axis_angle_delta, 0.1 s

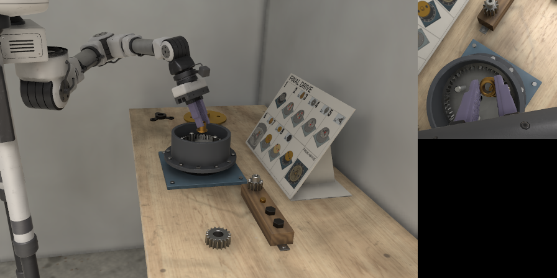R 634 -175 176, 21 -40 -89, -89 -46 0, 22. Base. Camera 67 -1140 574, 48 79 -37, 86 -51 4

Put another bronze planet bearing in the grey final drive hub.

position: 0.7 5.1 -0.6; rotation: 0.04 0.03 -1.00 9.5; gripper: 1.2
